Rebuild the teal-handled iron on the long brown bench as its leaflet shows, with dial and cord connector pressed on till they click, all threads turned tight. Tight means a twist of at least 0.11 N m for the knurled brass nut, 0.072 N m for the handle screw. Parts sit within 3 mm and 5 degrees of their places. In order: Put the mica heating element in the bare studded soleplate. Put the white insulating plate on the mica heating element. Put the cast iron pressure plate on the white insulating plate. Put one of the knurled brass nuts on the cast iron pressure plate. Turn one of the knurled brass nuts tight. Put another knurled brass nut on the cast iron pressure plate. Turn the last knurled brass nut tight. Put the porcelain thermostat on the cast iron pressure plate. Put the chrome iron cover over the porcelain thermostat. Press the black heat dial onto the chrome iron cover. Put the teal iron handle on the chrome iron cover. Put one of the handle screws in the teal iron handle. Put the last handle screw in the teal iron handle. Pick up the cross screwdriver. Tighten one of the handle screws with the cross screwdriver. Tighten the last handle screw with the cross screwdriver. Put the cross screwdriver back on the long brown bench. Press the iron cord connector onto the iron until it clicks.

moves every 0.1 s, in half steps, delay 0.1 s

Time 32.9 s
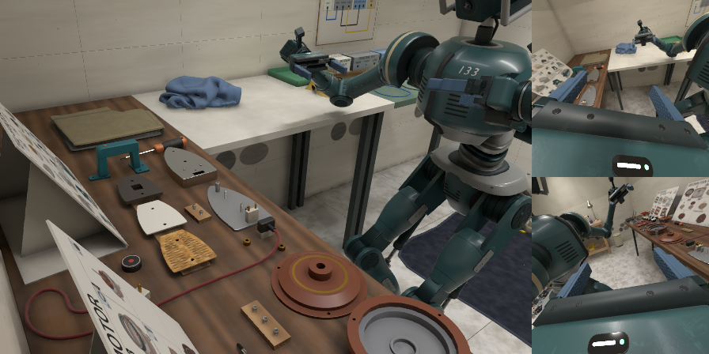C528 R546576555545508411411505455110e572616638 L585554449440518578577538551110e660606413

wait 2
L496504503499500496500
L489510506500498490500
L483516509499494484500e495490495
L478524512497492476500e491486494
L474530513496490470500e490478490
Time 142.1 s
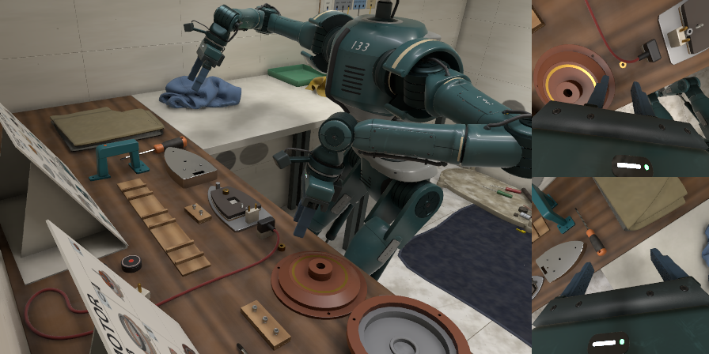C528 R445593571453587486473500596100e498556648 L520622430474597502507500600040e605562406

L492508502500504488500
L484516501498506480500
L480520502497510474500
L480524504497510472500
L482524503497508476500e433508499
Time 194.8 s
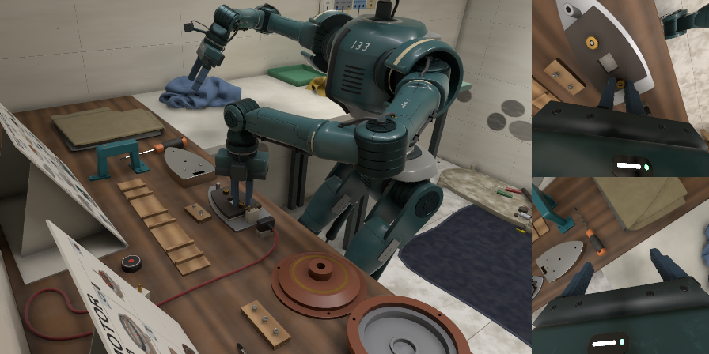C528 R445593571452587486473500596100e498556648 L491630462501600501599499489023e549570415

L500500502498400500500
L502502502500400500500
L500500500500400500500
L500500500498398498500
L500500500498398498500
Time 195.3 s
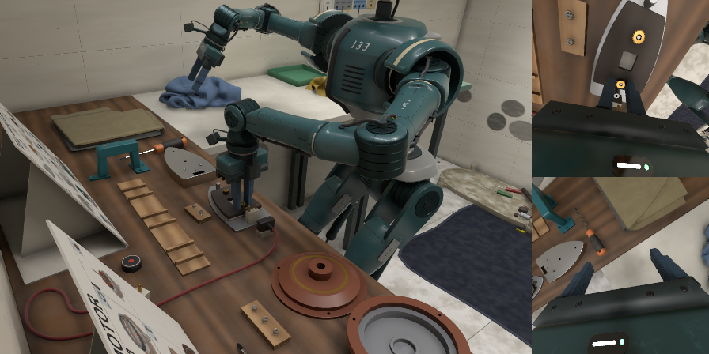C528 R445593571453587486473500596100e498556648 L491630462501600501569498572020e550570415

L500500500498404500500
L500500500498436500500
L500500500500478500490
L500500500502534500500
L500500498502580500500
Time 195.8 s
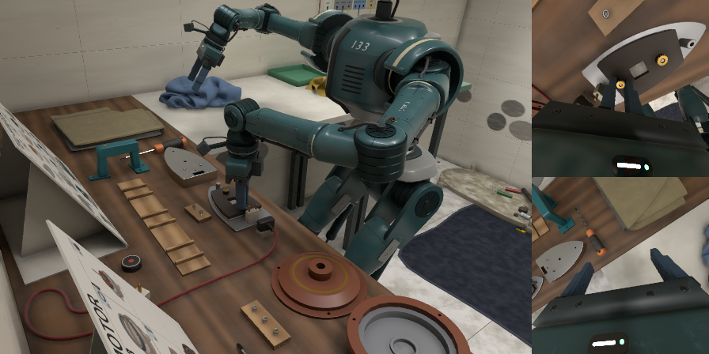C528 R445593571453587486473500596100e498556648 L491630462501600501523499597014e549572415

L500500498500600502500
L500500498500602502495e500488498
L500500498500602500500
L500500498502602500500
L500500500502604500500
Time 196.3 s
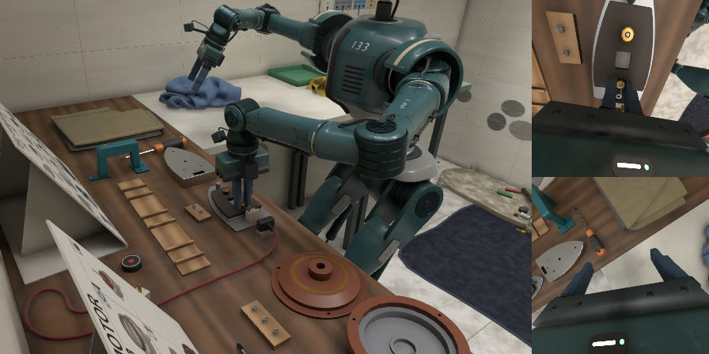C528 R445593571453587486473500596100e498556648 L491630462501600501587499549013e549570415

L500500500500598500500
L500500502500566500500
L500500502502522500510
L500500500500466500506
L500500500498422500500
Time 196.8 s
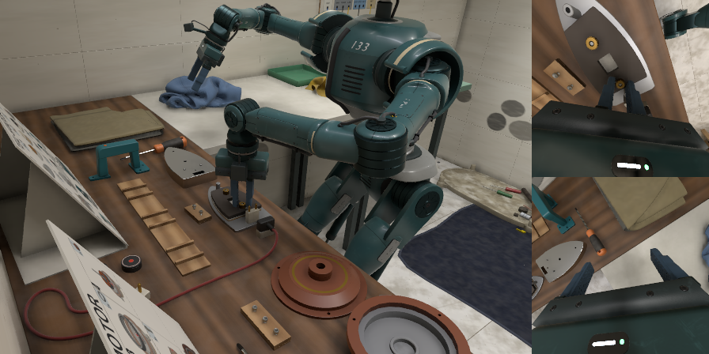C528 R445593571453587486473500596100e498556648 L491630462501600501599499485020e549570415

L500500500500404500500e500498500
L500500500500406500500
L500500498500438500500
L500500500500480500490
L500500500500534500500
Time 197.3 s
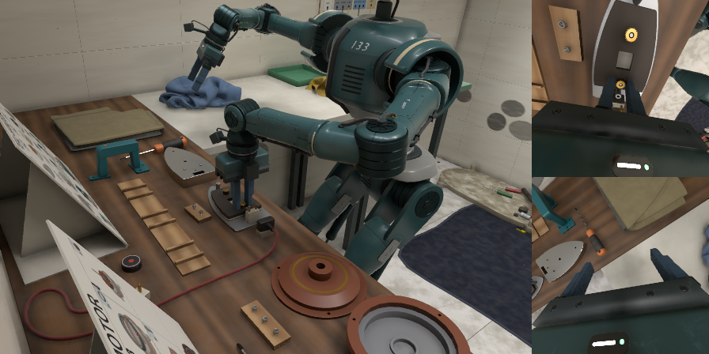C528 R445593571452587486473500596100e498556648 L491630462501600501583499555016e549570415

L500500500500578500500
L500500500500598500495
L500500500502594500500
L500500500502562500500
L500500500500522500510
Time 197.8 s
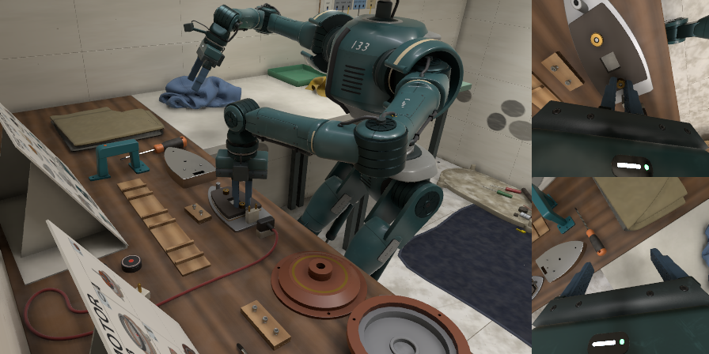C528 R445593571453587486473500596100e498556648 L491630462501600501599499490014e549569415

L500500500500474500506
L500500500500436500500
L500500500498420500500
L500500500498416500500
L500500500500416500500
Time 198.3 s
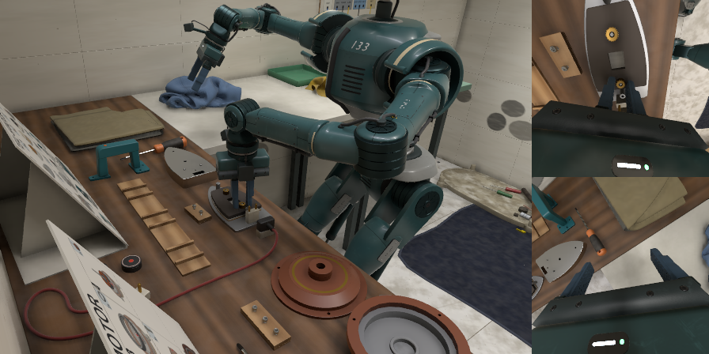C528 R445593571453587486473500596100e498556648 L491630462501600501595499531020e549570415

L500500500500416498500e500500500
L500500500498416498500
L500500500498424500500
L500500500500452500500
hold
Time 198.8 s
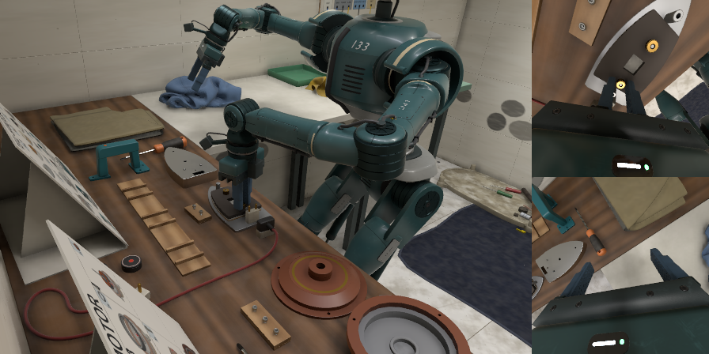C528 R445593571453587486473500596100e498555648 L491630462501600501550499587020e549571415

L500500500
L500500500500500500486
hold
hold
hold
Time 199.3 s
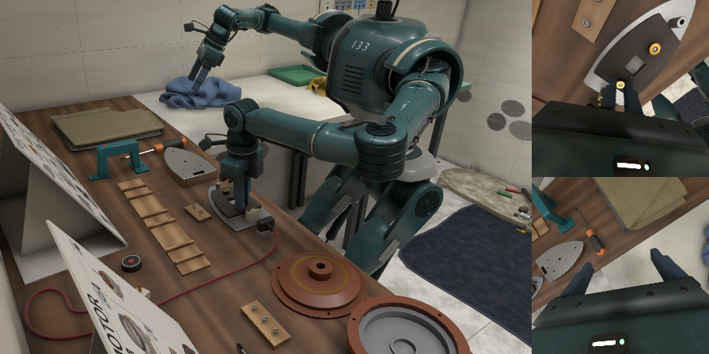C528 R445593571453587486473500596100e498555649 L491630462501600501546498589013e549571415

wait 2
L500502498498514502500
L500502498498526502500
L500502498498530500500
L500502498498528500500
L500500500500490500500
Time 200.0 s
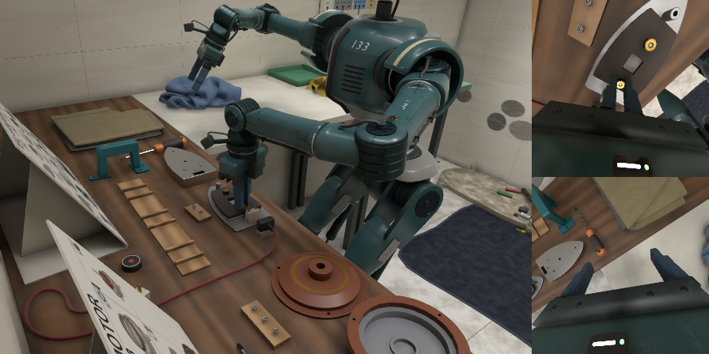C528 R445593571452587486473500596100e498555649 L491630462501600501558499581013e549571415

hold
hold
hold
hold
L500500500500500500510
L500500500500500500507
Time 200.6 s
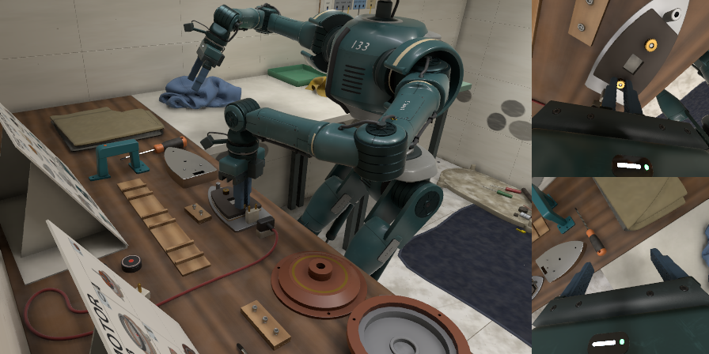C528 R445593571453587486473500596100e498555648 L491630462501600501555499584013e549571415

hold
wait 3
L500494500
L500486500
L498472498500498500540
L497460494502496502500
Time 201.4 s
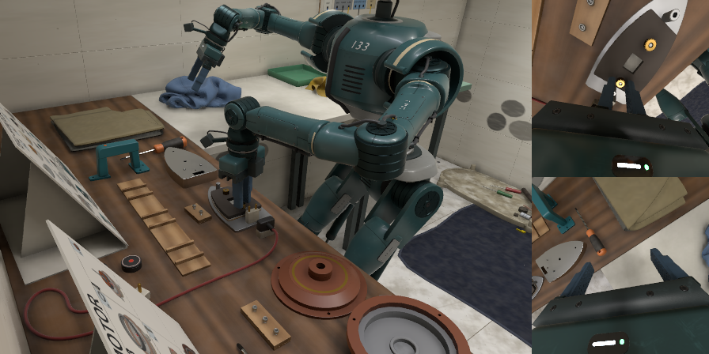C528 R445593571453587486473500596100e498555648 L491629462501600501555499584020e549571415

L493456487503492504500
L486460478501484506500
L480470469501476506500
L473484458504470507500
L470496451504466511500
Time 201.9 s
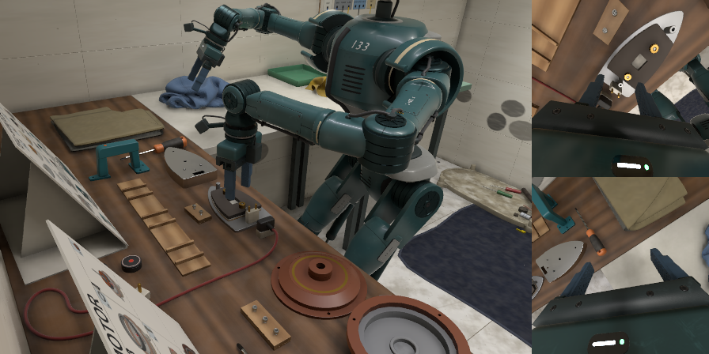C528 R445593571453587486473500596100e498555648 L488618457497600502545500590060e551567413

L470502451504464511500
L470500449502462512500
L470500449500464512500
L470500449500464512500
L469500447500462512500
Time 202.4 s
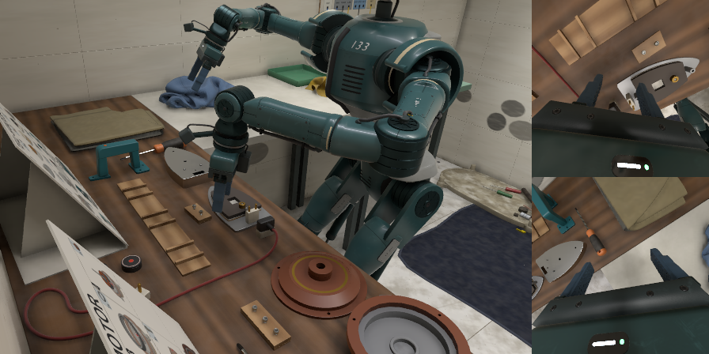C528 R445593571453587486473500596100e498555648 L479618444486599502512499599060e555567411

L469500447498462513500
L470500449496464513500
L469500447496464513500
L469500447496464511500
L469500447496464511500
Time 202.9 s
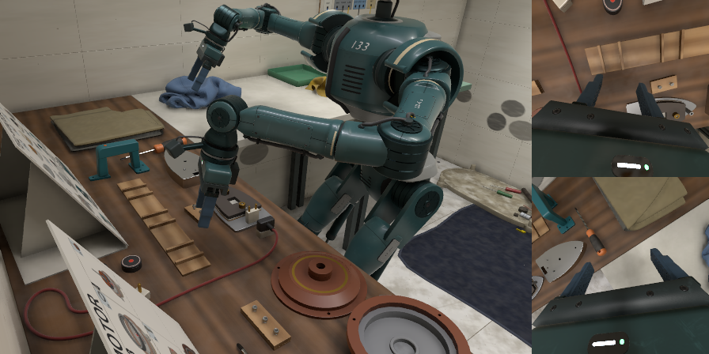C528 R445593571452587486473500596100e498555649 L471618429475597494477500597060e556568411

L469500447494464511500
L471500445494464511500
L473500446494464509500
L473498446492462510500
L471498445492462510500
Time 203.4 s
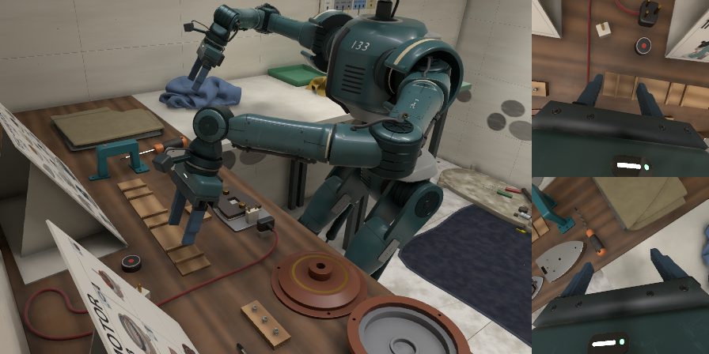C528 R445593571452587486473500596100e498555648 L462618415470594481446500584060e553568413

L471500447492464510500
L473500446489464508500
L477500447489466508500
L481504455491470506500
L485510464493476505500
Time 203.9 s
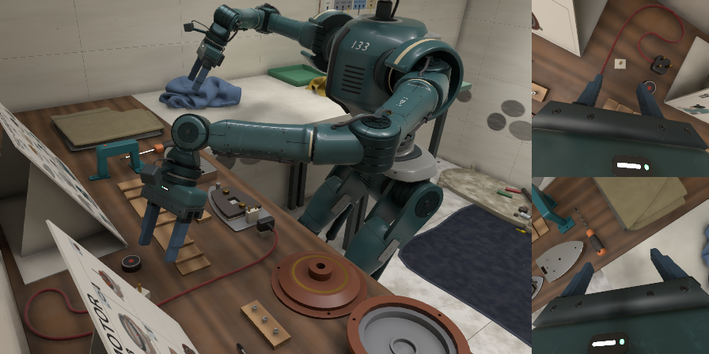C528 R445593571452587486473500596100e498555648 L455618401472589465422500563060e545569417

L487512476494482503500
L493512485496490503500
L497510494
L500508498
L500504500500500500500
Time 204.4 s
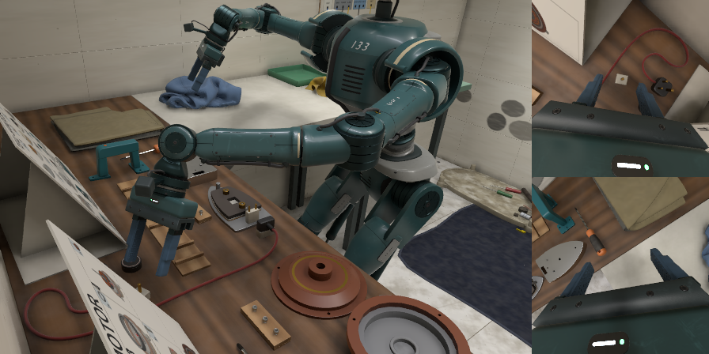C528 R445593571453587486473500596100e498555648 L452620394475587457413500549060e541570421

hold
hold
L498500500500500500480
L496502499
L495506497
L493510495
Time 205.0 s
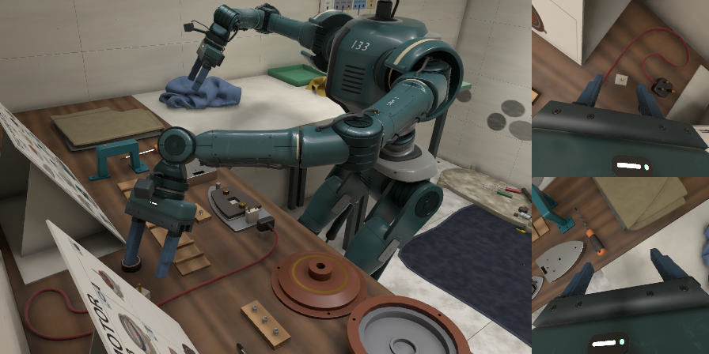C528 R445593571453587486473500596100e498555648 L451622394475587457413500549060e540570421

L490512492
L490512492
L491516494
L493520495
L495526497
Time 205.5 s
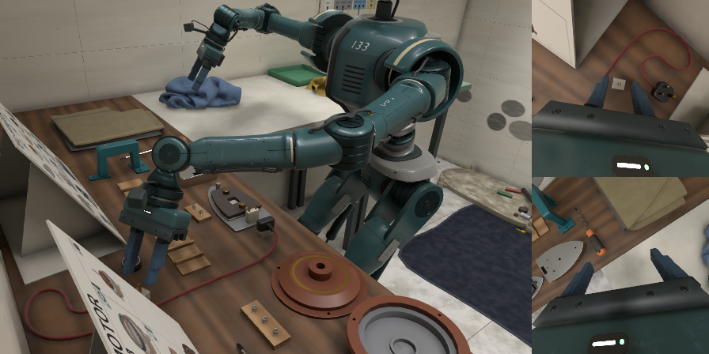C528 R445593571452587486473500596100e498555648 L449625392475587457413500549040e537571424

L498528498
L500526498
L500524498
L500518500
L500512502
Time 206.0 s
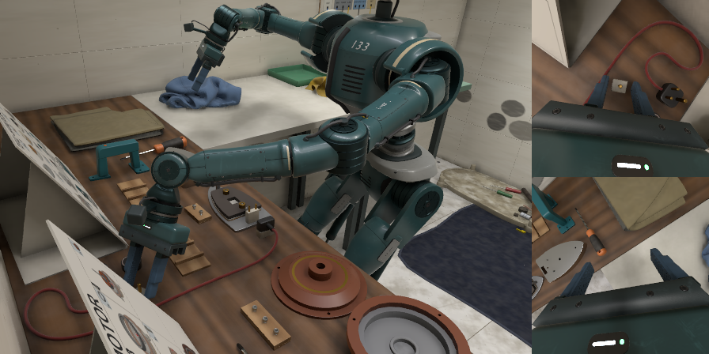C528 R445593571452587486473500596100e498555648 L448632391475587457413500549040e536574426

hold
L500502500
L500500500500500500479
hold
hold
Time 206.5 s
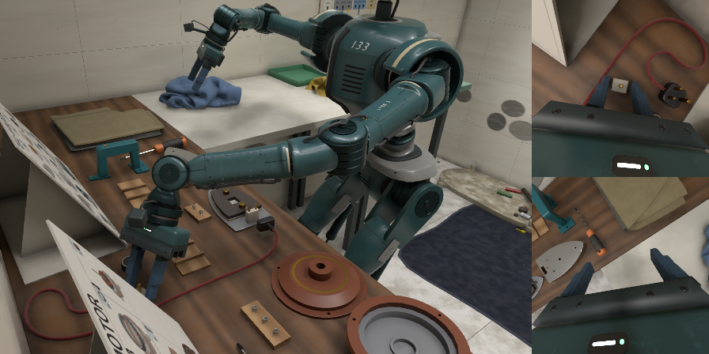C528 R445593571453587486473500596100e498555648 L448633392475587457413500549033e536575426

hold
hold
hold
hold
L500500500500500500490
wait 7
L500492500
L500480500
L500462500
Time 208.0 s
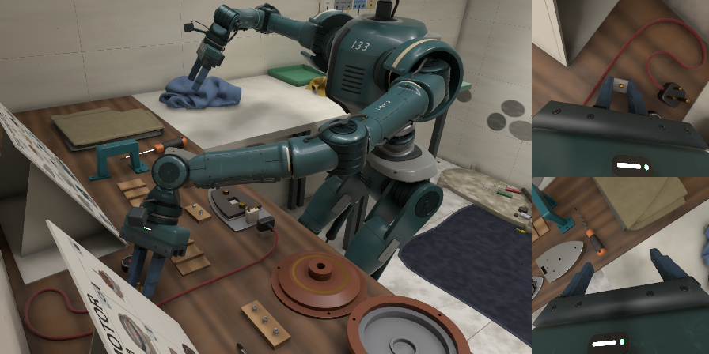C528 R445593571453587486473500596100e498555648 L448632392475587457413500549025e536575426

L500448502
L504438509500502500500
L510434520500504500500
L520446541500506500500e529470472
L530462559500508500500
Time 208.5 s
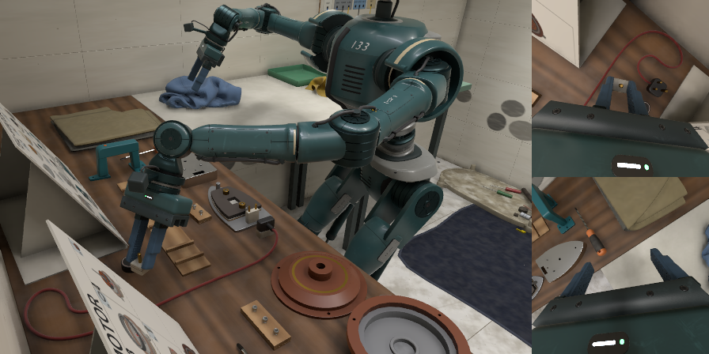C528 R445593571453587486473500596100e498555648 L450617395474586457414500551025e539569422

L537482576500512498500
L544496587502514498500
L547502593502514500500
L547502595502514500500
L547504595502514498500
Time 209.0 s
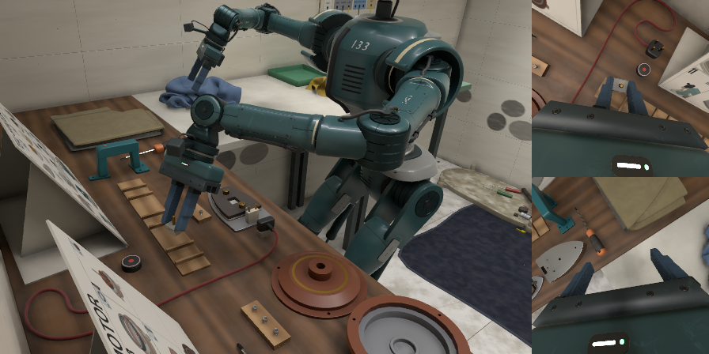C528 R445593571453587486473500596100e498555649 L460613415470586460420500560025e549566415

L547504595500516498500
L548502597500516500500
L548502597502514500500
L547502595502514498500
L546502597500516498500
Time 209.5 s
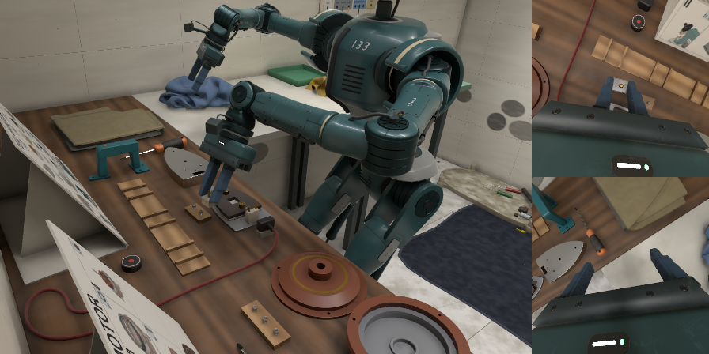C528 R445593571453587486473500596100e498555649 L475613443464586465430500571025e552568413

L546504599500516500500e474500515
L548504597502514500500
L543506583502512498500
L534508571500512498500
L524512550500508500500
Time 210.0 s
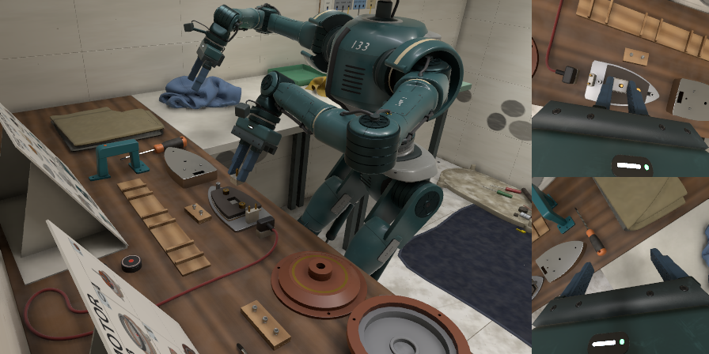C528 R445593571453587486473500596100e498556648 L488614467460587470440500580025e546569417

L514514532500504500500
L507512515
L503510504
L500506500
hold
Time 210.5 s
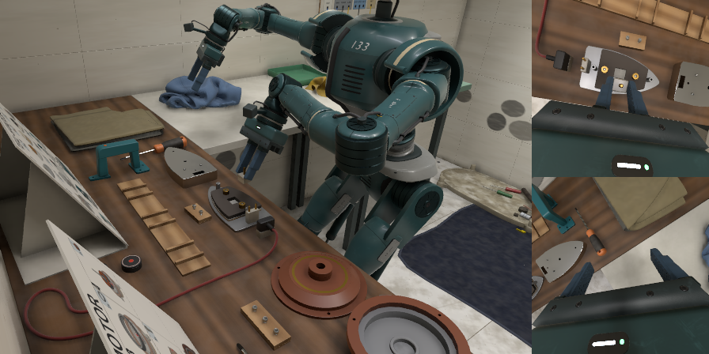C528 R445593571453587486473500596100e498555648 L491617473459587471442500582025e542571419

hold
L493502495
L486508491502502500500
L481514487
L478518484
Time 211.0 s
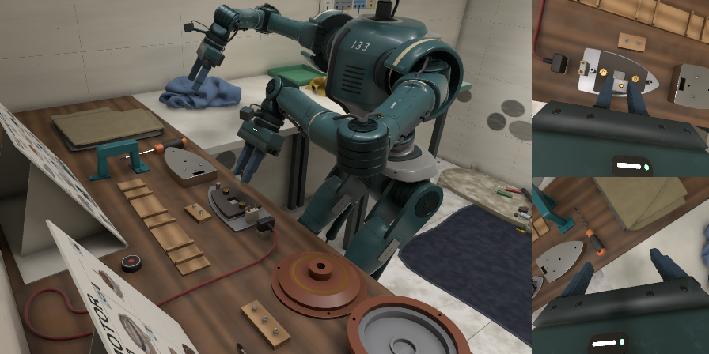C528 R445593571453587486473500596100e498556648 L489618471459587472443500582025e543572419

L481524485
L486528489
L493528493
L498524498
L500514500
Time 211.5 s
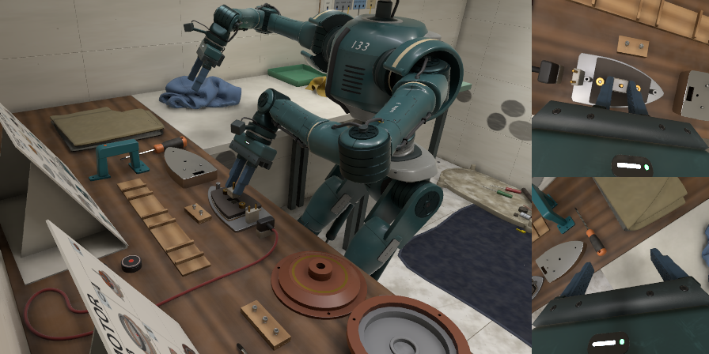C528 R445593571453587486473500596100e498556648 L485625469459587472443500582025e544575419

L500508500
L500506500
hold
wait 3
L500502500
L502504500
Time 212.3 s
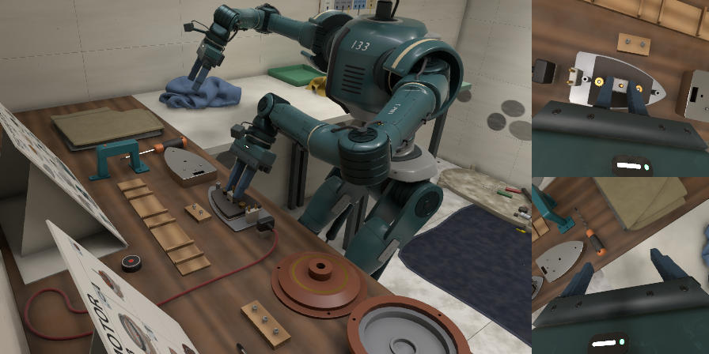C528 R445593571453587486473500596100e498556648 L485627469459587472443500582025e544576419

L502508502498498500500
L500510500
L500512500
L500500500
hold
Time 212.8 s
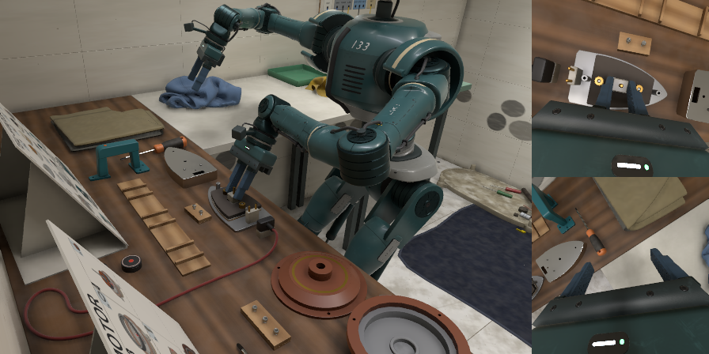C528 R446593571452587486473500596100e498555648 L485628469459586471442500582025e544577419

hold
hold
hold
hold
hold
L500502500
L500504500
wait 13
L500504498
hold
L498504498500500500500
hold
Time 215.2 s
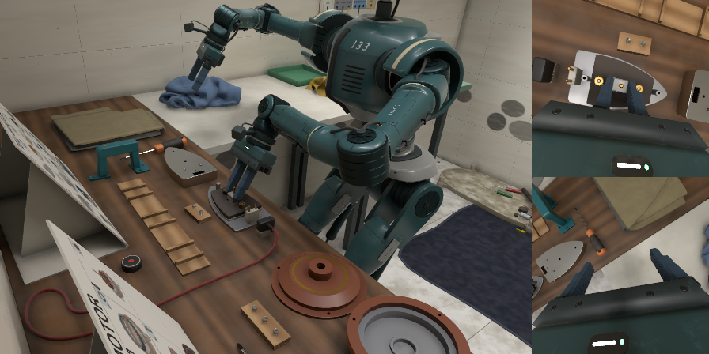C528 R445593571452587486473500596100e498556648 L485628469459587471442500582025e544577419

hold
L500502500
hold
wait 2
L500502498
hold
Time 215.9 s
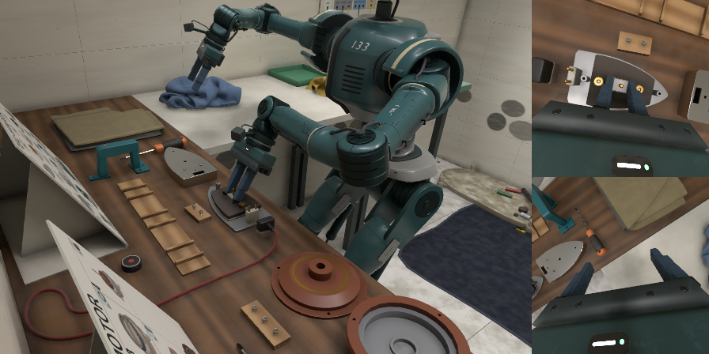C528 R445593571453587486473500596100e498555648 L485628469459587471442500582025e544577419

L500504500
L500506500
L500506500
L500504500
L500504500
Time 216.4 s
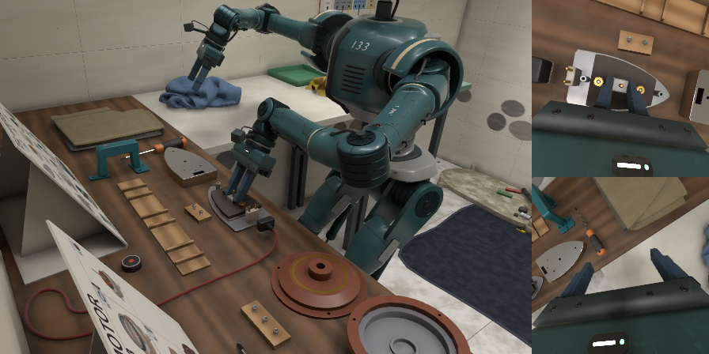C528 R445593571453587486473500596100e498555648 L484630469459587471442500582025e544577419

L500506500
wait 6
L500500500500500500500
hold
hold
hold
L500500500500500500510
L500500500500500500508
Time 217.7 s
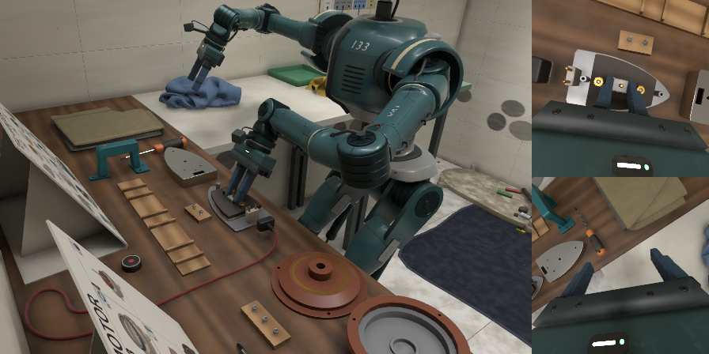C528 R445593571453587486473500596100e498556649 L485630469459586471442500581025e545578419

hold
hold
L500502500
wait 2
L500492500
L498480502500502498500
L496462503500504500500
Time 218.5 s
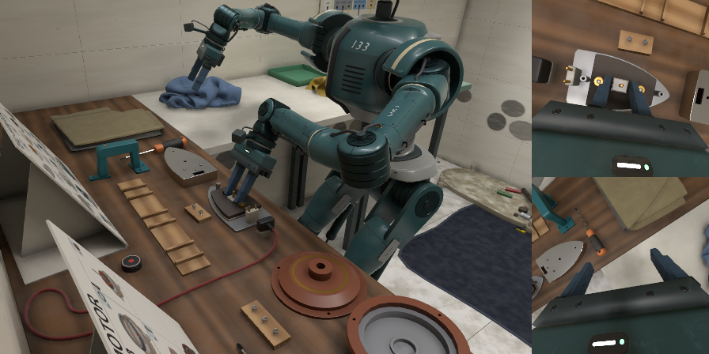C528 R445593571452587486473500596100e498556648 L485629469459586471442500582033e545577419

L493454505500508500540
L490456510500514500540
L483466518500522500540
L478482525500528500540
L473492528500534500540
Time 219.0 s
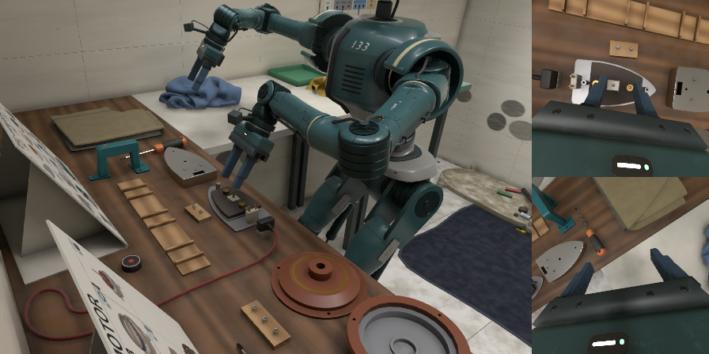C528 R445593571453587486473500596100e498556648 L482619471456586476452500588051e544572419

L473498530502538498540
L473500530502538498540
L473500530500538500532
L473500530500538502500
L475502529500538500500e494494503
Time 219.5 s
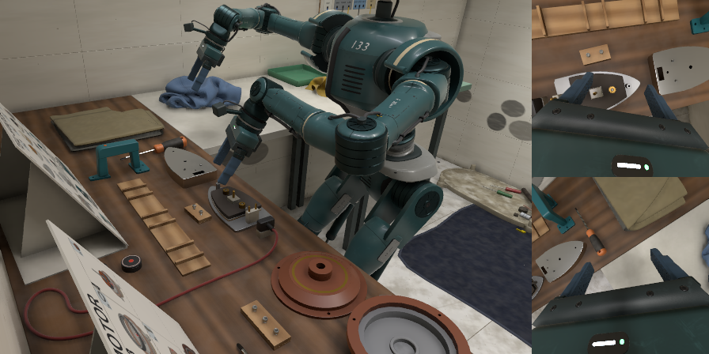C528 R445593571452587486473500596100e498555648 L476618478451587490480500598091e542571420

L475502529500536500500e491492506
L476500531500536500500e491496506
L476500531502538500500e491496506
L475500529502538500500
L475500529500538500500
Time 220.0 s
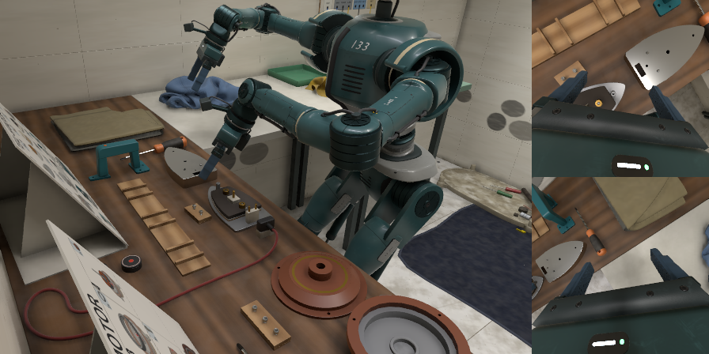C528 R445593571453587486473500596100e498556648 L468618487451587510519500598110e540570421

L478500531500538500500
L478500531500536500500
L477500529500538500500
L477500529500538500500
L479500529500538500500
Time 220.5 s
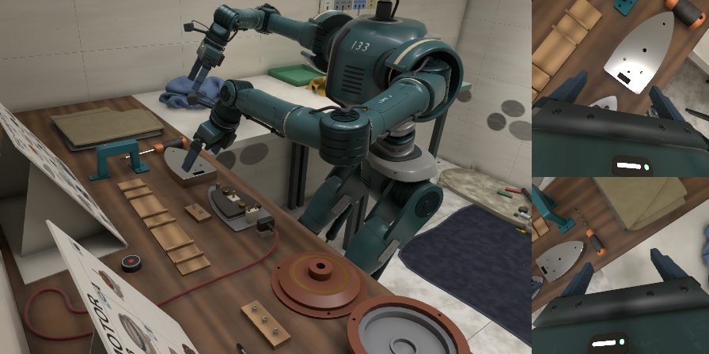C528 R445593571452587486473500596100e498556648 L462618496458587526552500585110e535570425

L479500529502536500500
L481504526502534500500
L484506522500528500500
L489508516500522500500
L494510511500514502500
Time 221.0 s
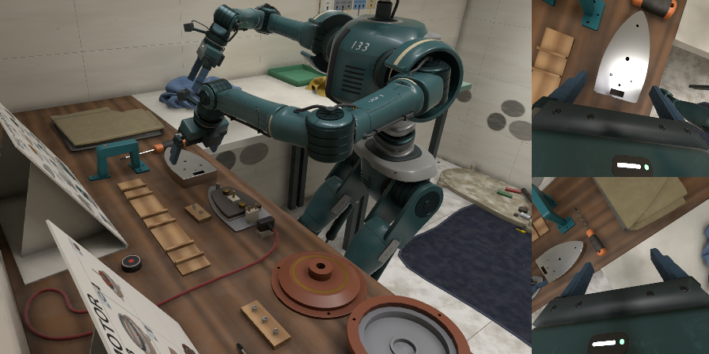C528 R445593571453587486473500596100e498556648 L456619503469587539577499564110e530572431

L497510505
L498508500500502500500
L500504500
hold
hold
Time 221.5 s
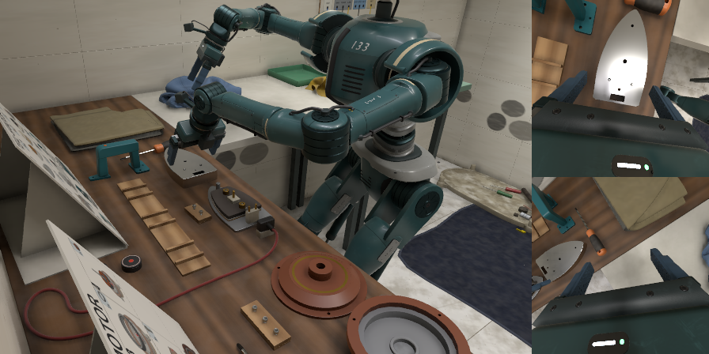C528 R445593571453587486473500596100e498556648 L455621504471587541581499559110e529573433

hold
L497506505
L494512511498500500500
L493516516
L493518516
L493516516500502500500
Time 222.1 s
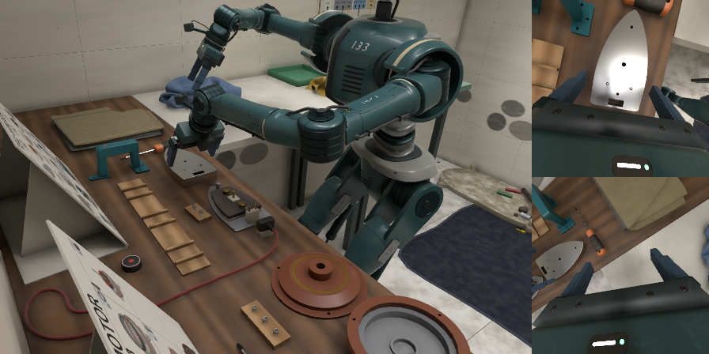C528 R445593571453587486473500596100e498556648 L454623507471587540581500559110e527574435

L494512513
L495506507
hold
hold
hold
L500504500
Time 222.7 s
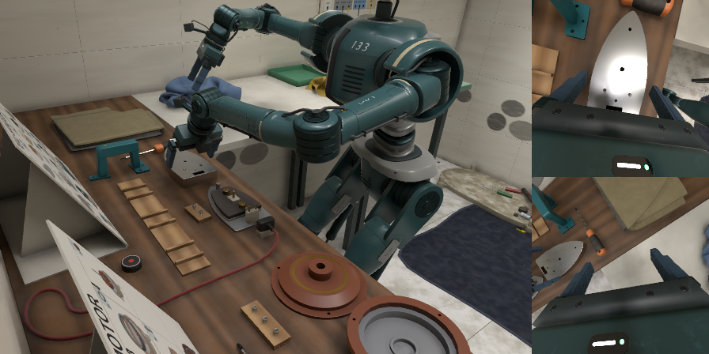C528 R445593571453587486473500596100e498556648 L453626509471587540581500558110e526575437

L500508502
L498510502
L498510502
L500512500
L500512498
